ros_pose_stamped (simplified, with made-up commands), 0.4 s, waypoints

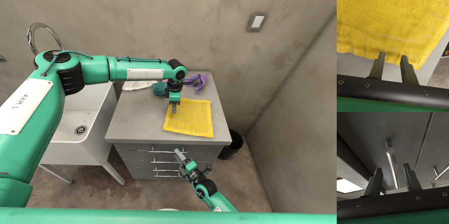R 458 -38 764, 81 57 -9, -8 -5 -100, 41. L 619 -19 932, -8 0 -100, -100 1 8, 30. Base. Camera 133 1 1458, 66 1 -75, 2 -100 0
right_pose: {position: {x: 0.4577, y: -0.0376, z: 0.7645}, orientation: {x: -0.655, y: 0.344, z: -0.307, w: 0.599}}
right_gripper: {position: 0.0406}
left_pose: {position: {x: 0.6187, y: -0.0191, z: 0.9322}, orientation: {x: 0.701, y: -0.712, z: -0.028, w: 0.026}}
left_gripper: {position: 0.0303}
base: {forward: 0.0000, left: 0.0000, turn_left: 0.000}

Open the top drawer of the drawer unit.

right_pose: {position: {x: 0.4701, y: -0.0289, z: 0.7616}, orientation: {x: -0.655, y: 0.344, z: -0.307, w: 0.598}}
left_pose: {position: {x: 0.6184, y: -0.0191, z: 0.9324}, orientation: {x: 0.701, y: -0.712, z: -0.028, w: 0.025}}
base: {forward: -0.0001, left: 0.0000, turn_left: 0.000}
